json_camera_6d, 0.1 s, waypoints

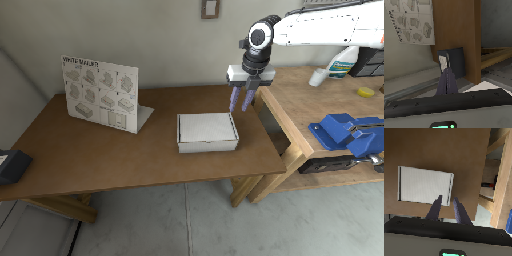R 174 -78 570, 0 58 82, 100 -4 3, 36. L -732 180 486, -10 -38 92, 5 92 38, 0. Base. Head 0 49. Camera 575, 0 -66 -75
{"right": {"position": [0.174, -0.078, 0.570], "rotation": [-0.046, -0.816, 0.576, 0.999, -0.036, 0.030], "gripper": 0.036}, "left": {"position": [-0.732, 0.180, 0.486], "rotation": [0.994, -0.081, 0.072, 0.047, 0.923, 0.383], "gripper": 0.000}, "base": [0.000, 0.000, 0.000], "head": [-0.007, 0.853]}

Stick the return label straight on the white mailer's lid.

{"right": {"position": [0.173, -0.077, 0.570], "rotation": [-0.055, -0.815, 0.576, 0.998, -0.043, 0.035], "gripper": 0.036}, "left": {"position": [-0.731, 0.170, 0.471], "rotation": [0.993, -0.092, 0.069, 0.062, 0.931, 0.359], "gripper": 0.000}, "base": [0.000, 0.000, 0.000], "head": [-0.021, 0.850]}
